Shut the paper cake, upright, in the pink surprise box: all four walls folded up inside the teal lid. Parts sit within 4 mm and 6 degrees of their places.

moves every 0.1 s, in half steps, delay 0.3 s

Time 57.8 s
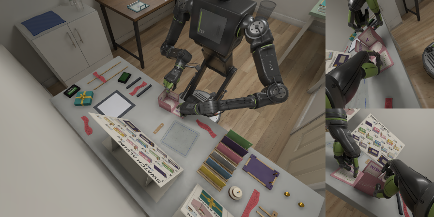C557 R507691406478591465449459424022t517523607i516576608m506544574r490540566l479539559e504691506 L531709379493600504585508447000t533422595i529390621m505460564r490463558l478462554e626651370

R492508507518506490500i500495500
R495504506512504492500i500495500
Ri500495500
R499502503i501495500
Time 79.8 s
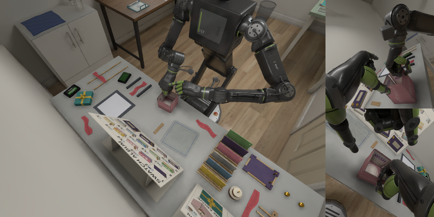C557 R504696407502600504439505421000t516534607i520547606m506545562r490543556l478542551e500684488 L516672392432571521567571479072t515512623i515394624m506456574r490460566l478461560e639655376

Rt500495501i499504501e483490499 L499464503
R501496502t500487499i498518501m500500502r500499502l500499501 L499474504
Rt499482502i497526500m500499506r500499505l500499503e481490500
R501492504t499489499i498521500m500499504r500498506l501497504
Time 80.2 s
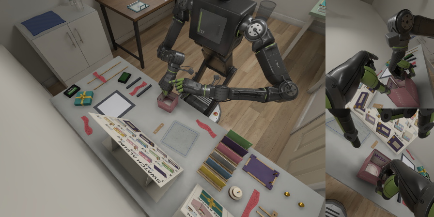C557 R505696407503600505439505421000t516532607i520548607m506545562r490543556l478542551e498683488 L517667392432571520568571479072t515512623i515394624m506456574r490460566l478461560e639652375

R499488503t500498499m500499508r500498509l501498505e480486496
R501476502i499503500m500500506l500500503e474478489
R499462503m500500505r500500503l500500503e467470483
R499450504m500500502e461462477
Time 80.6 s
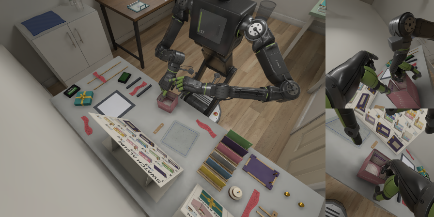C557 R505695407503600505439505421028t515516607i517573607m506544567r490541561l479539555e495681488 L516665392432571521568571479072t515512623i515394624m506456574r490460566l478461560e639650373

R501444504l500500502e456452474
R501458502m500500501e467462481
R501480502
hold
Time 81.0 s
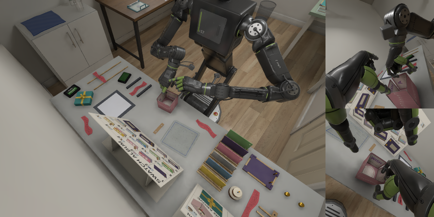C557 R504687407503600504439505421026t516519606i516575607m506543573r490540566l479539558e488675484 L516665392432571521568571479072t515512623i515394624m506456574r490460566l478461560e639650373

hold
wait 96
B501500501
B508498508
B520495521
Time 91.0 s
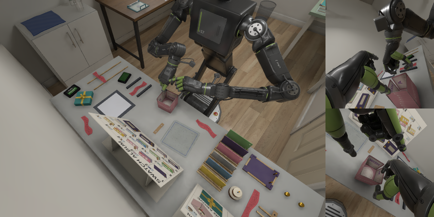C557 R505683407503600505439505421026t516519606i516575607m506544574r490541566l478539559e484670482 L516665392432571521568571479072t515512623i515394624m506456574r490460566l478461560e639650373

B534492535
B543490543
B546490546
B542491543
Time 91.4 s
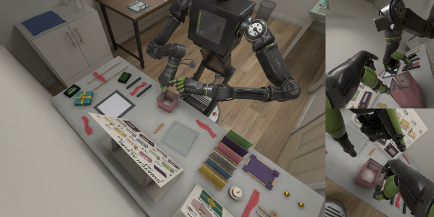C557 R504682402502600504442505418026t516519606i516575607m506544574r490541566l478539559e481670477 L517664388431570517568571482072t515512623i515394624m506456574r490460566l478461560e639650373

B533492534
B519495520
R507492511498498500500
hold
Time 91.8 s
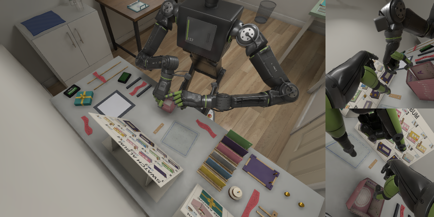C557 R498684380503600505453506412026t516519606i516575607m506544574r490541566l478539559e467670453 L512665367430571509570571492072t515512623i515394624m506456574r490460566l478461560e637650371

hold
hold
hold
hold
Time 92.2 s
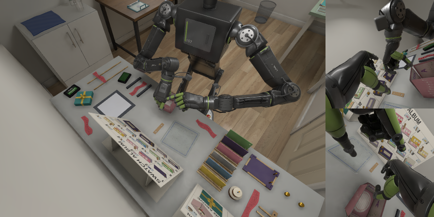C557 R500682378502600504456505410026t516519606i516575607m506544574r490541566l478539559e464670447 L514664366429570507570571493072t515512623i515394624m506456574r490460566l478461560e638650371

hold
hold
hold
hold
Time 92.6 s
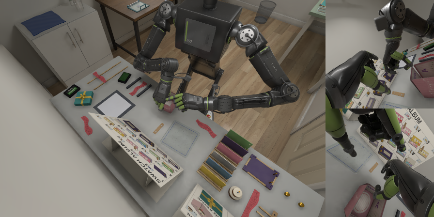C557 R499683377502600505456506410026t516519606i516575607m506544574r490541566l478539559e464670447 L513665365430571507570571493072t515512623i515394624m506456574r490460566l478461560e637650370

hold
hold
R498498502
hold
